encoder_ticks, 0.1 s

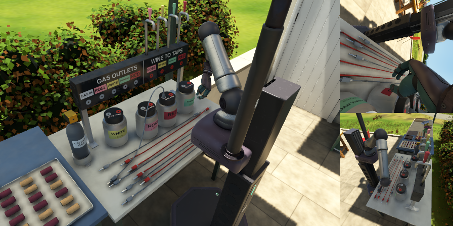R joints 25 57 -28 85 34 91 130, 395 -221 207, 32 45 -84, -88 48 -8, 19, tips 15 29 124, 24 64 125, 7 64 125, -10 40 66, -21 39 59. Torso joints 771. Base. Camera -287 766 993, 53 -57 -62, -70 -71 5
2331,2695,1726,3012,2438,3086,3531,19,15,29,124,24,64,125,7,64,125,-10,40,66,-21,39,59,771,0,0,2048

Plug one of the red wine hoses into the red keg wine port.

2303,2737,1694,2960,2377,3022,3528,20,15,30,124,24,65,125,7,64,125,-10,40,65,-21,39,59,771,0,0,2048
